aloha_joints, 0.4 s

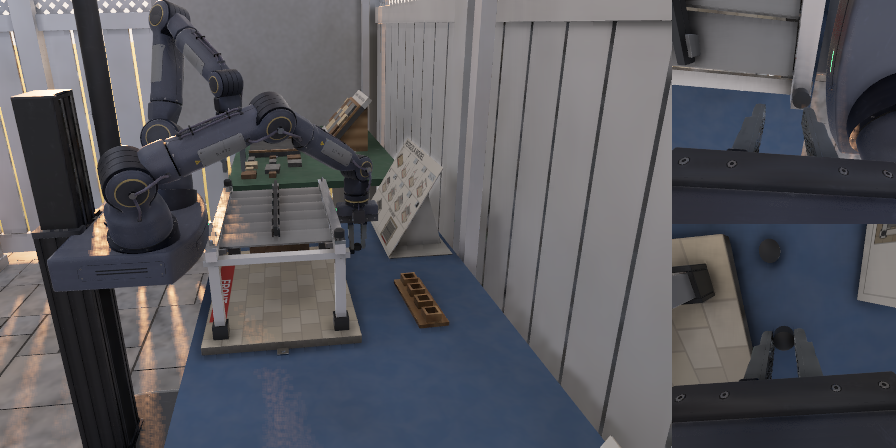R joints -19 78 4 55 -28 58 -53, 587 34 843, 1 0 -100, 100 1 1, 21. L joints -5 5 34 130 -22 60 -37, 257 100 1064, 0 0 -100, -100 -1 0, 38. Torso joints 576. Base. Camera 401 -1339 1428, 9 93 -35, 99 -10 -2
[-0.096, 0.096, 0.589, 2.277, -0.377, 1.048, -0.640, 0.35, -0.332, 1.356, 0.073, 0.953, -0.483, 1.008, -0.932, 0.19, 0.576, 0.000, 0.000, 0.000]

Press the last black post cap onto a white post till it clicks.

[0.055, 0.307, 0.489, 2.000, -0.531, 1.085, -0.814, 0.35, -0.262, 1.130, 0.089, 1.035, -0.466, 1.134, -1.034, 0.00, 0.576, 0.000, 0.000, 0.000]
